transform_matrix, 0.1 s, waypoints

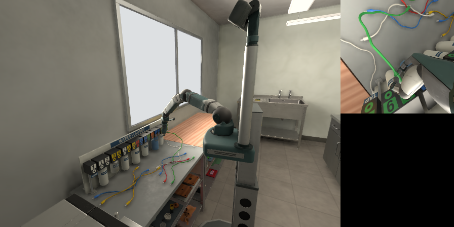R 635 -409 175, 30 -71 -64, 1 67 -74, 1, tips 18 35 106, 18 58 108, 7 44 63. Base. Camera -1 1002 768, 36 -90 -25, -93 -37 -4
matrix: -0.953 0.011 0.303 0.635 -0.218 0.673 -0.707 -0.409 -0.212 -0.739 -0.639 0.175; gripper: 0.001; thumb: 0.018 0.035 0.106; index: 0.018 0.058 0.108; middle: 0.007 0.044 0.063
base: 0.000 0.000 0.000

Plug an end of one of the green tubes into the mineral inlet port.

matrix: -0.968 0.015 0.250 0.639 -0.168 0.700 -0.694 -0.410 -0.186 -0.714 -0.675 0.174; gripper: 0.000; thumb: 0.020 0.056 0.093; index: 0.023 0.038 0.095; middle: 0.007 0.045 0.063
